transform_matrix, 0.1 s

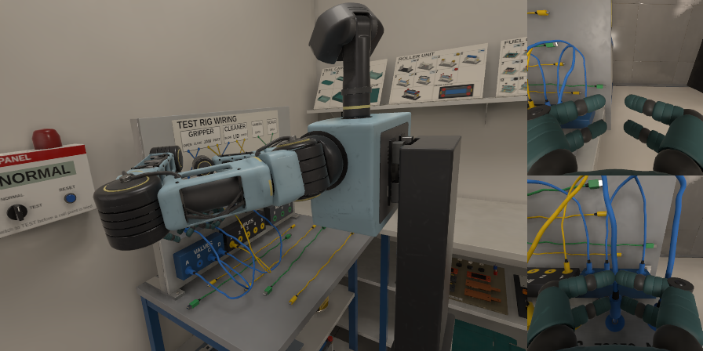R 524 74 213, 1 0 -100, -2 100 0, 0, tips 19 -7 108, 19 8 108, -19 12 108, -19 -12 107. L 437 259 275, 0 0 -100, -1 100 0, 20, tips 18 18 109, 19 -18 109, -19 -18 109, -19 18 109. Base. Camera -187 670 602, 60 -77 -23, -80 -60 -8
right matrix: -1.000 -0.020 0.005 0.524 -0.020 1.000 -0.002 0.074 -0.005 -0.002 -1.000 0.213; gripper: 0.000; thumb: 0.019 -0.007 0.108; index: 0.019 0.008 0.108; middle: -0.019 0.012 0.108; ring: -0.019 -0.012 0.107
left matrix: -1.000 -0.006 0.002 0.437 -0.006 1.000 0.000 0.259 -0.002 0.000 -1.000 0.275; gripper: 0.020; thumb: 0.018 0.018 0.109; index: 0.019 -0.018 0.109; middle: -0.019 -0.018 0.109; ring: -0.019 0.018 0.109
base: 0.000 0.000 0.000

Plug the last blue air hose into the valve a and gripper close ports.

right matrix: -1.000 -0.021 0.003 0.533 -0.021 1.000 -0.002 0.074 -0.003 -0.003 -1.000 0.212; thumb: 0.019 0.005 0.096; index: 0.019 -0.011 0.090; middle: -0.019 -0.007 0.090; ring: -0.019 0.007 0.090
left matrix: -1.000 -0.006 0.000 0.438 -0.006 1.000 0.000 0.259 0.000 0.000 -1.000 0.274; gripper: 0.021; thumb: 0.018 0.019 0.109; index: 0.019 -0.019 0.109
